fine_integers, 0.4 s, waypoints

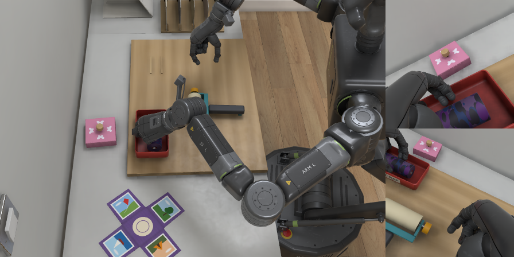R 487 -43 148, -24 21 -95, 96 16 -21, 26, tips 14 18 124, 15 75 125, 6 43 74, -10 40 66, -21 39 60. L 612 195 55, 2 -26 -97, -98 -21 3, 50, tips 15 -14 125, 24 -79 125, 7 -79 125, -9 -40 62, -22 -40 54. Camera 426 935 1160, 5 -57 -82, -99 -15 4
48683,-4322,14788,-18512,-21228,13,2609,1448,1837,12421,1514,7547,12510,596,4346,7365,-974,4033,6566,-2135,3931,5956,61234,19526,5547,22896,-18458,2700,5012,1503,-1401,12453,2406,-7940,12501,671,-7885,12537,-948,-4047,6214,-2194,-3988,5442

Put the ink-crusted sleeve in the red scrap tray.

48678,-4304,14796,-18515,-21230,13,2585,1452,1853,12422,1502,7511,12490,591,4355,7385,-980,4029,6547,-2082,3966,5865,61227,19512,7547,22895,-18455,2692,5154,1507,-1370,12458,2400,-7986,12504,571,-8086,12537,-948,-4047,6414,-2087,-3945,5968
